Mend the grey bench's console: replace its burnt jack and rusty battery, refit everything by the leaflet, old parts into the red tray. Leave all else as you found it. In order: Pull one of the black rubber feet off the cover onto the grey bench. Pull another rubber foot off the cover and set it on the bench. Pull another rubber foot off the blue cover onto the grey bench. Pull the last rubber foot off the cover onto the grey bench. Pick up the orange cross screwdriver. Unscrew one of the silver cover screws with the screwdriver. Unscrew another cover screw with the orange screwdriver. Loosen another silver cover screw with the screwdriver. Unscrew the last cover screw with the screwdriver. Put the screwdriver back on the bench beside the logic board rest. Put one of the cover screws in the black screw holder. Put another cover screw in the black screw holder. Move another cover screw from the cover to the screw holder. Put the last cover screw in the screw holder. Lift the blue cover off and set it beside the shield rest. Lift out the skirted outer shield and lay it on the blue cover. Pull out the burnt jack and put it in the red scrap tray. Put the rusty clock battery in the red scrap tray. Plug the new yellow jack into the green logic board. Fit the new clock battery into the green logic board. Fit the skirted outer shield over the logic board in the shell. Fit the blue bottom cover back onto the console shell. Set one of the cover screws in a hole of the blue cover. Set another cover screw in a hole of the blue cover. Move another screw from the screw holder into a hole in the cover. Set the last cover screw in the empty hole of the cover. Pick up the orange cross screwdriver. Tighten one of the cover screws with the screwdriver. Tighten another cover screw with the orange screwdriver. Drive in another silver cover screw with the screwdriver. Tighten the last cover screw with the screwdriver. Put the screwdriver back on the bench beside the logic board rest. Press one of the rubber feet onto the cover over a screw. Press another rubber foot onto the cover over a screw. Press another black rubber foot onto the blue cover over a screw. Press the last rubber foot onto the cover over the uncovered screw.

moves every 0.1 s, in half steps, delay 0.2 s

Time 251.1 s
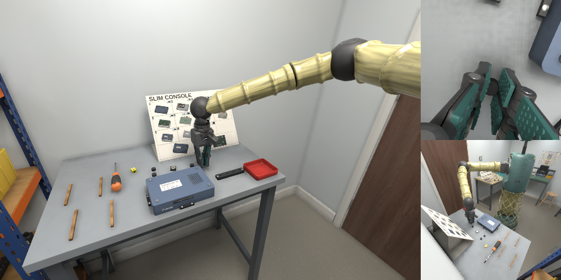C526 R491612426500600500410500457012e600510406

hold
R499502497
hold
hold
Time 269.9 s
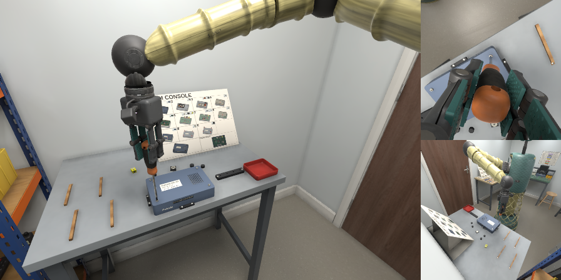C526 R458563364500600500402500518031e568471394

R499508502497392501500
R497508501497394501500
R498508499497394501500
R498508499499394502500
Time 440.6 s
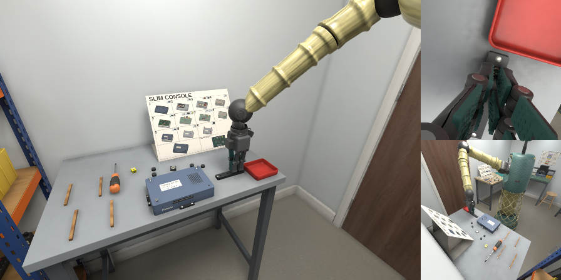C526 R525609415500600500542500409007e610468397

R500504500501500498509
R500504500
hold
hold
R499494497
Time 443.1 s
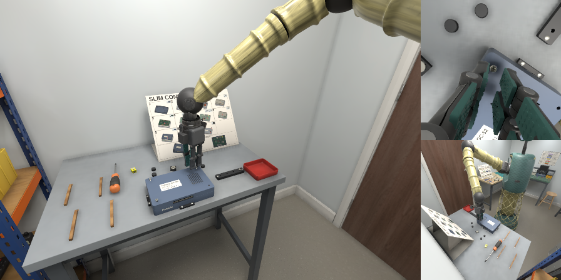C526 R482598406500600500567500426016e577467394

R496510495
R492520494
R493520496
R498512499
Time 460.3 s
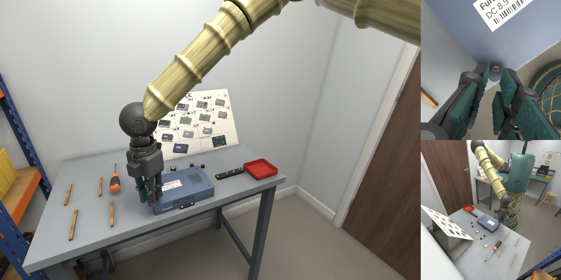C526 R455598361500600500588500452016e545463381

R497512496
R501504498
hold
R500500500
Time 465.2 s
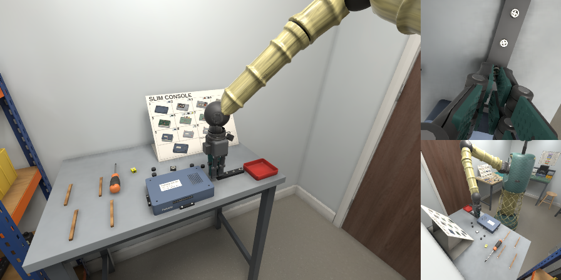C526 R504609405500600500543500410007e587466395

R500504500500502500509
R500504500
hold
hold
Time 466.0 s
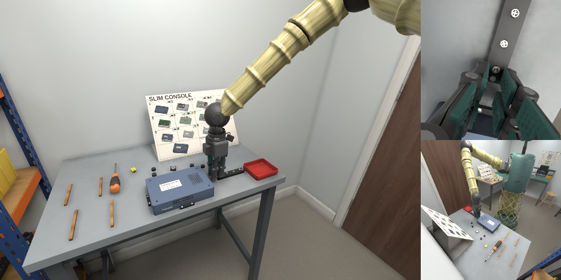C526 R504608405500600500542500409016e588465395

R496452482500448500506
R493466471500422500500
R490480463498406499500
R488486455498398499500
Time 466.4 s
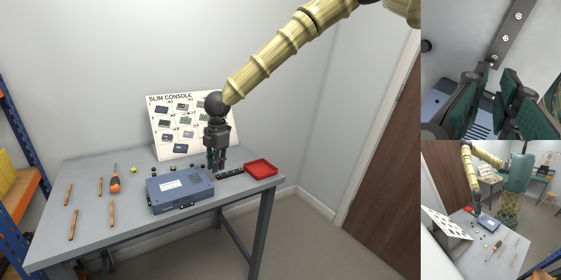C526 R503598402500600500571501430023e594462394

R486488450500396500500
R483488446500396500500
R480490444500394500500
R478494443498396499500
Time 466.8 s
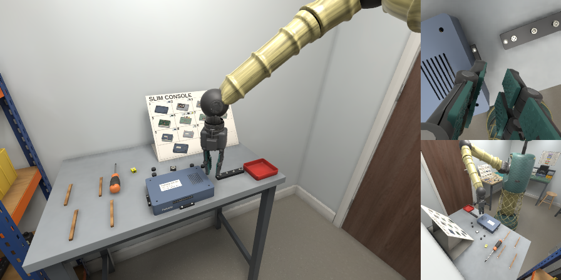C526 R500595391500600500600500499023e595464395

R477496445498396499500
R474496446498396499500
R473496449500396500500
R474498455504400497500
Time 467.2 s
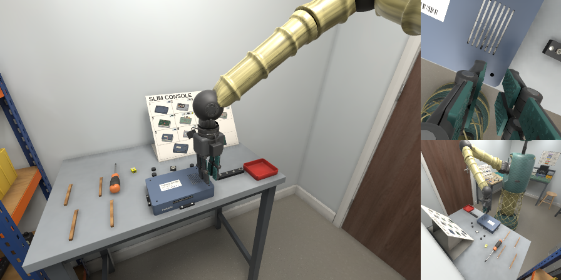C526 R496595381500600500578500563023e592466396

R477500458511404497500
R475500466521412495500
R477500472530418498500e443472479
R476502476532420503500e454474480
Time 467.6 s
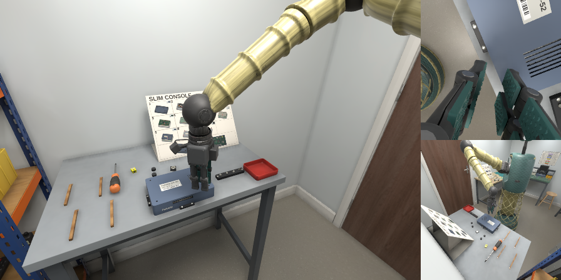C526 R490594371500600509508491599023e581464394

R477504479535426507500e461482484
R475506482539454512500
R474508481545482517500
R474510486548496521500
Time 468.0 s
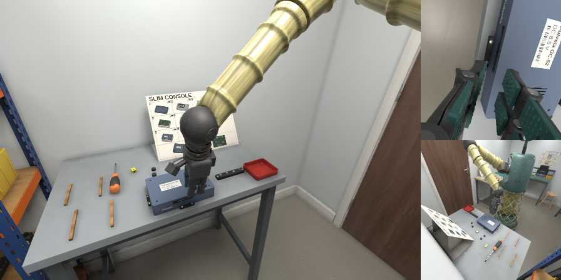C526 R485595367486593533462464585023e570460390

R474510489547500523500
R480516494541500522500
R487522500535500519500
R493516501521502511500
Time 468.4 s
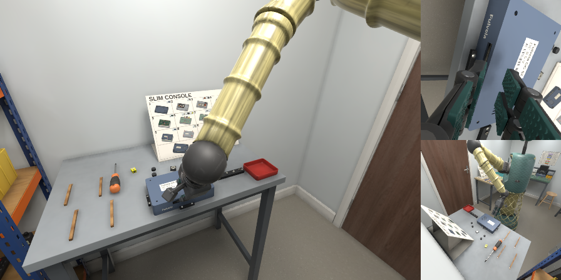C526 R480598364472574561467433567023e552464385

hold
hold
hold
hold
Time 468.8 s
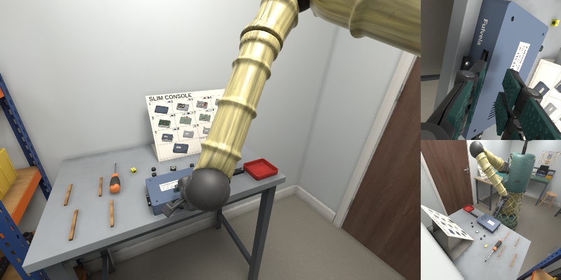C526 R479600364469567567471426561023e546468384

hold
R497512510500498500500
R496524520
R495524522500498500500
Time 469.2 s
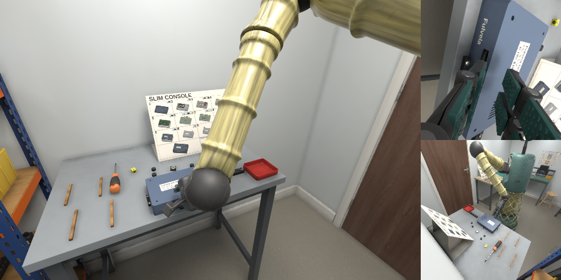C526 R479601365468567567471426560023e546469384

R492516514
R494508506
R498504504
hold
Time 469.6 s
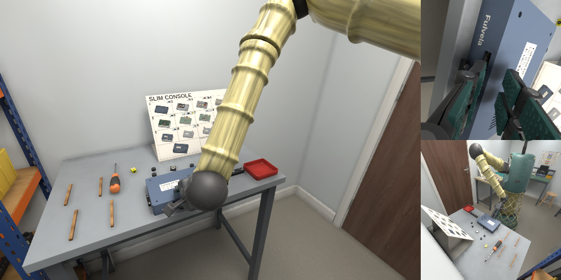C526 R478605369468567567471426560022e545472385

R499500502
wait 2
R499500502502500501500
R499498502505500503500
R499494502507500504500
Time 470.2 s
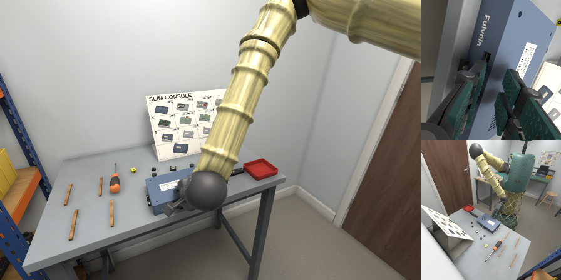C526 R477605369468567567471426560022e546472385

R499492502509500505500
R500490500514500508500
R501490498522500509500
R500490496527500512500
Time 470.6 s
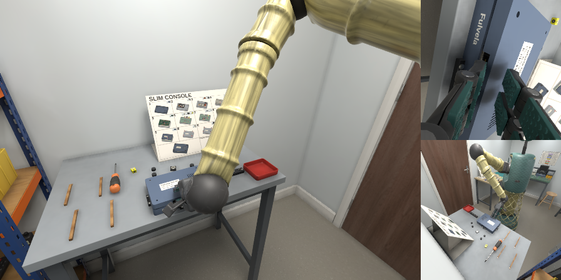C526 R477603369466562571473422556023e543473385

R500492496529500513500
R500494496531500514500
R502496496531500514497
R500496496528500515500
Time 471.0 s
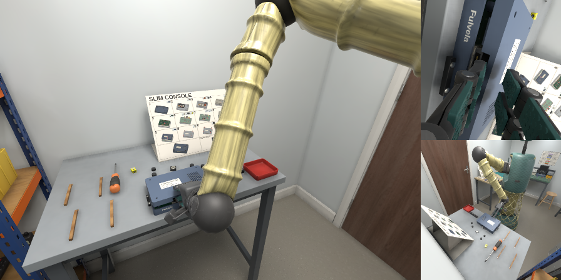C526 R478602369461544581481410539023e533479381

R499496497525500513494
R501498498522500509500
R502502496519500508500
R500502496512500507500
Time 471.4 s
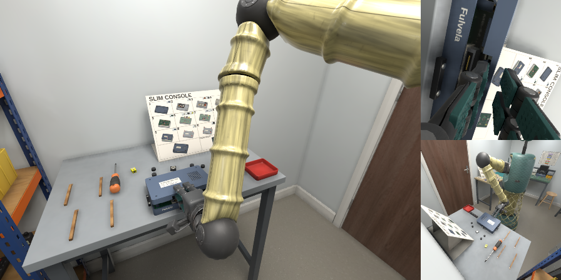C526 R478601368458523588490403521017e524487377

R501502498507500504483
R500502500
R500506500
R500506500
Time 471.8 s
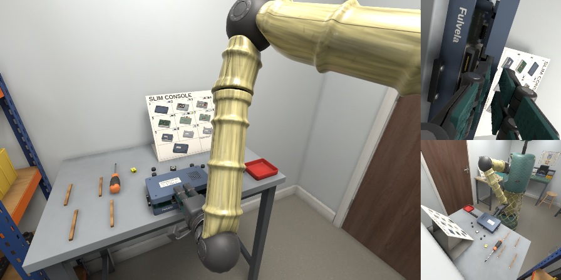C526 R478601368457515589494401513006e521490375

R500504500501500498500
R500502500
hold
R500496500
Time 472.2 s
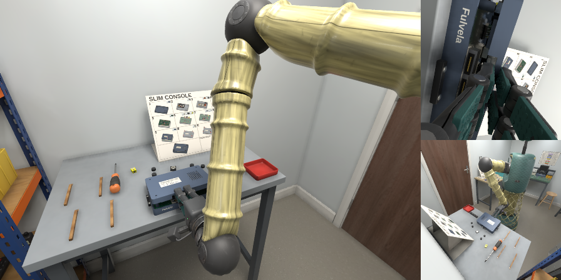C526 R478602368457513589495401512006e520492375

R499490502
R499486502
R498484504
R498482504
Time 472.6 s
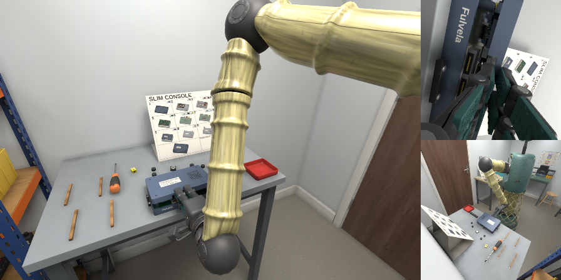C526 R478601368457514589494401513006e521489375

R497480505
R498476504
R499472502502500501500
R500480500
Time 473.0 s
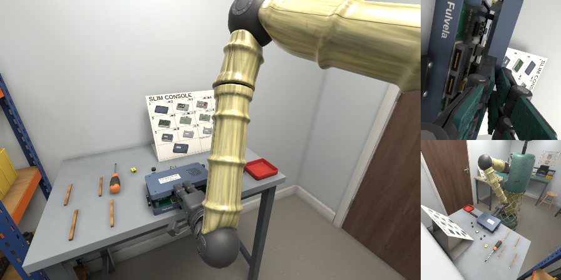C526 R477598369457514589494401513006e523485376

hold
hold
hold
R477496488498500499500
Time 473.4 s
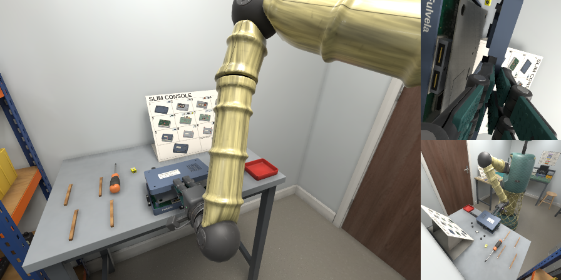C526 R477594369457514589494401512006e523483376

R451494476496500498500
R427494463496500498500
R414498457496500498500
R404500451496500498500
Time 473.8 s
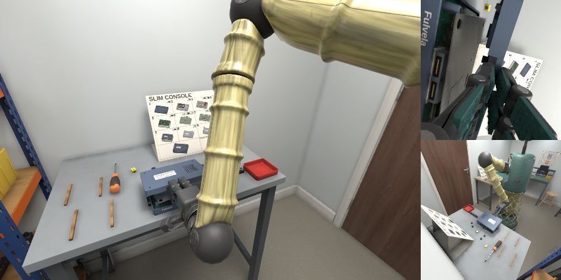C526 R471594366457516589493401514006e520483373

R400502449496500498500
R397504447496500500500
R397506447
R399506451496498498500
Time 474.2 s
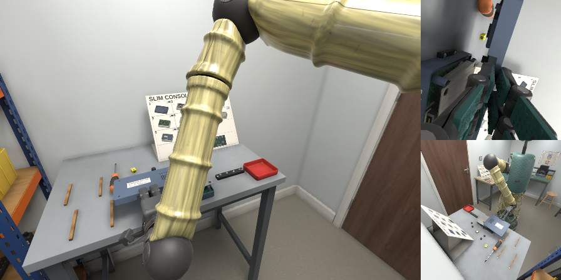C526 R450594356459519589491402517006e509487364

R404508451
R413510456496498498500
R426514461496498500500
R444516473496500500500
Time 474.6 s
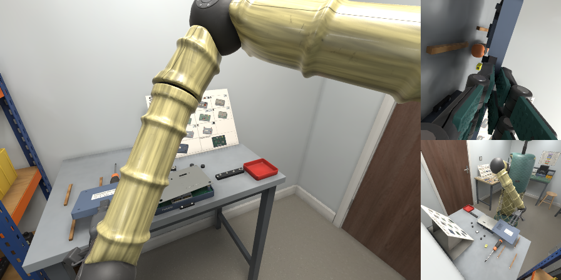C526 R429596345459522588490403520006e499492354

R461520479496500498500
R481518490
R495518497500498500500
R500514500
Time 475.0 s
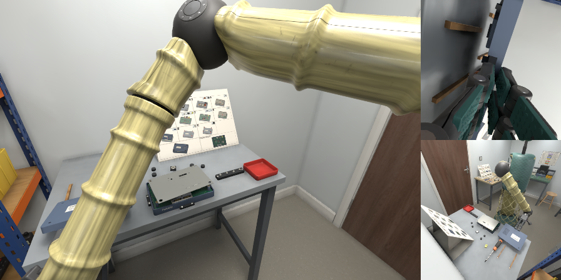C526 R417600339460526588489403523006e495497349

R501512498500500500510
R501508498500500500507
R501504498
hold
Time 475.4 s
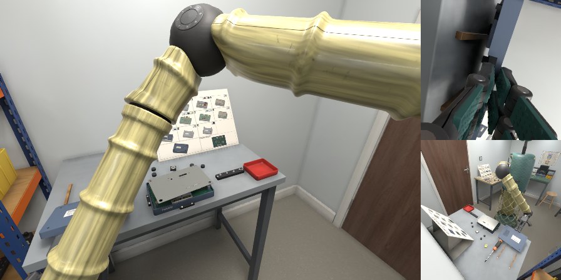C526 R417603339459526588489403523016e494500349

R501500498500500500507
R502506496
R503516495
R503524495
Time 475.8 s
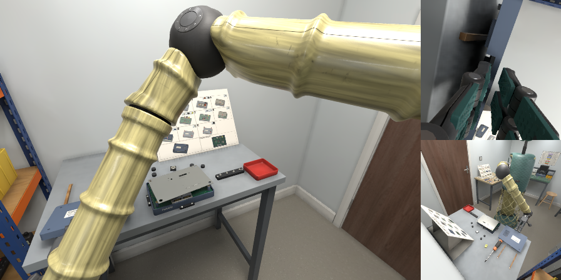C526 R417604339459526588489403523020e494500349

R503528495
R502524496
R502516496
R503508495
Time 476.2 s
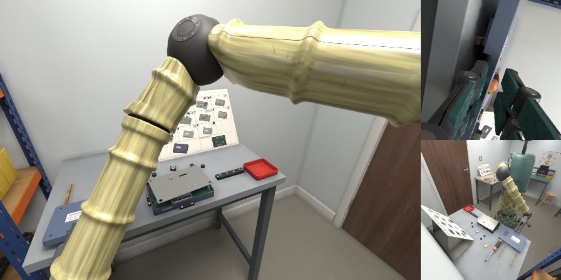C526 R418609338459526588489403523020e493504348

R506500489
R508494486
R506492485
R503494490
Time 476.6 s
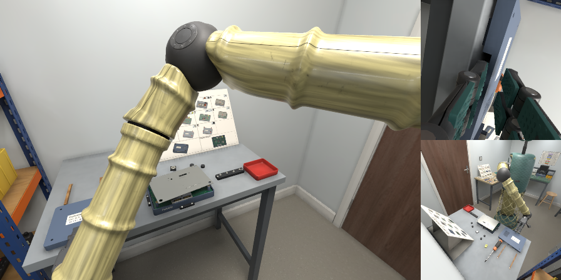C526 R419610336459526588489403523020e492505347

hold
hold
R506490489
R512478482498500499503
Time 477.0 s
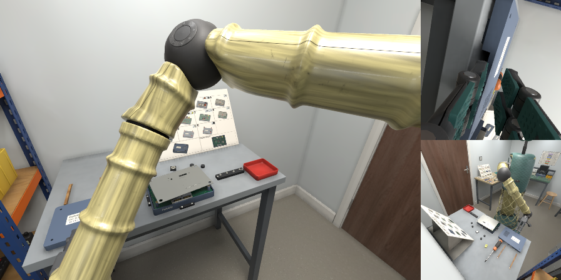C526 R419609335459526588489403523020e492505347

R527466492488500493500
R545462513477500488500
R570466535473500488500
R590474548474500489500
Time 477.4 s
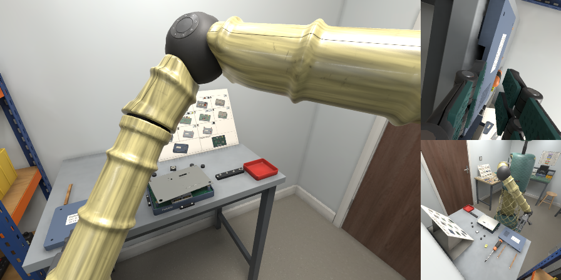C526 R423604333460532586486405529023e497497353

R599482552476500490500
R600488555477500488500
R603492562479500489500
R601494565479502489500
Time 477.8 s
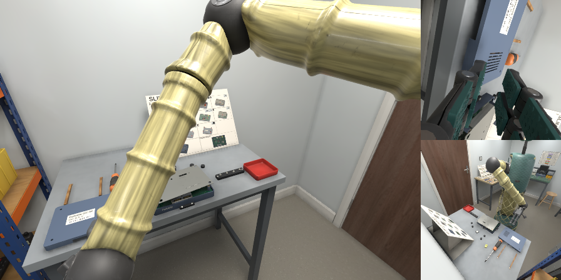C526 R442599342462551578478414546023e517486371

R600498567479502489500
R595500564479500489500
R585504561478500491500
R575506556477500488500
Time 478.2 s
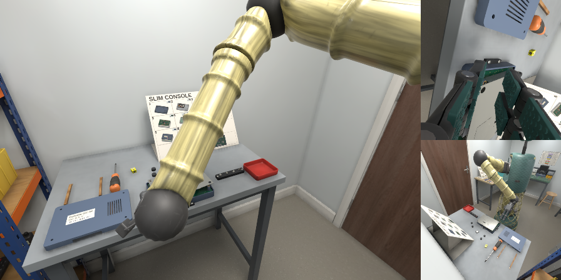C526 R464598356467565569472424558023e543479386

R561510548475500487500
R545512535475500487500
R524508519484502492500
R506502506493502496500
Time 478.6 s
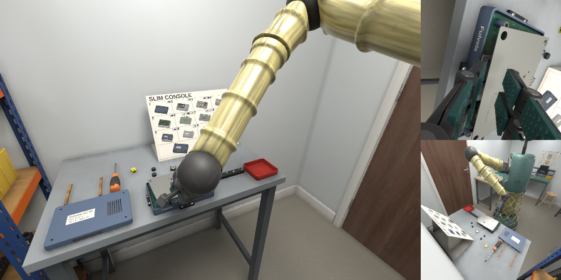C526 R478600368472578556466438570023e565476395

hold
hold
R517500502519496510495e498516504
R533502506537494520500e490530506
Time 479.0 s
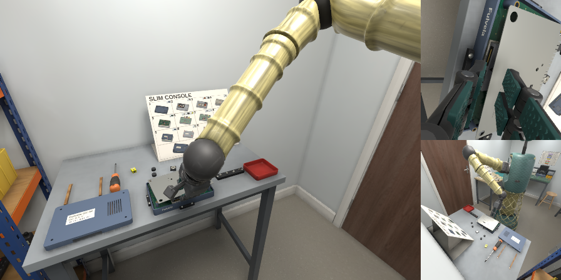C526 R480601369475582552464443574023e567476395

R542502506548494525500e477542506
R542504506551494527500e461550504
R542508506555492529500e446568499
R539510507551492527500
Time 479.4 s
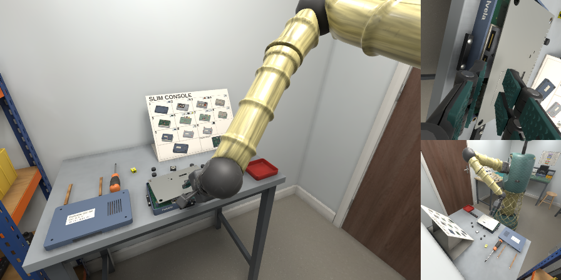C526 R487601371463561570471421554023e563484396

R523510508534496518500
R503506511
R493504512
R492504511
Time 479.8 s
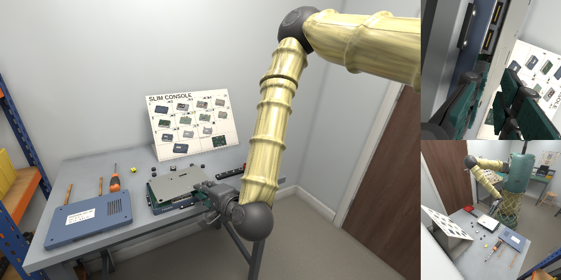C526 R493603373452533581483406528018e556493396

R495504509
hold
hold
hold
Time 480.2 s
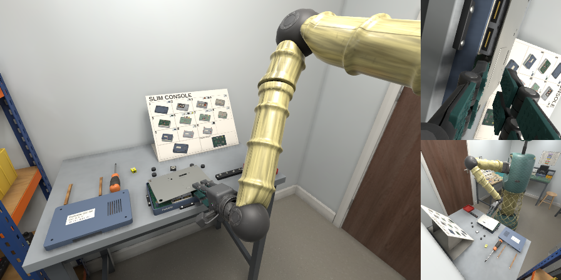C526 R492604375452532582483405528018e556493396

R497502505502500501500
R493506512504500502500
R492506514
R493506512
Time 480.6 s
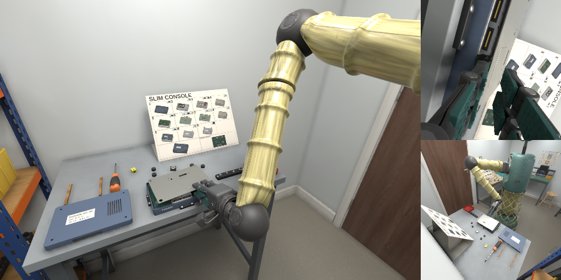C526 R492604376452531582484405527018e556494396

R493504512
R493504510
R494502506
hold
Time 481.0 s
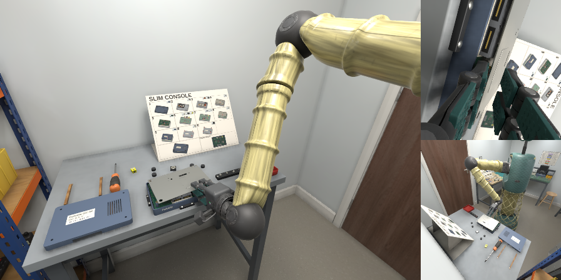C526 R490605379452531582484405526018e556494396

hold
hold
R499496502
R499492502
R500486500501500503500
